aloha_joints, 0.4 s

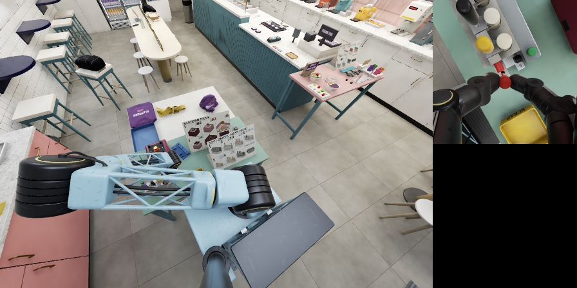R joints -67 65 -39 134 132 50 -46, 477 279 207, 20 29 -94, 81 -58 0, 8, tips 0 -17 175, 30 106 172, 0 14 177, -30 95 176. Torso joints 867. Base. Camera 0 168 1165, 47 -28 -84, -51 -86 0
[-1.165, 1.141, -0.674, 2.333, 2.308, 0.865, -0.805, 0.06, 0.000, -0.017, 0.175, 0.030, 0.106, 0.172, 0.000, 0.014, 0.177, -0.030, 0.095, 0.176, 0.867, 0.000, 0.000, 0.000]

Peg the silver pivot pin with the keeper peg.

[-1.209, 1.161, -0.677, 2.337, 2.373, 0.842, -0.823, 0.00, 0.000, 0.008, 0.163, 0.030, 0.108, 0.170, 0.000, -0.025, 0.154, -0.030, 0.095, 0.176, 0.867, 0.000, 0.000, 0.000]
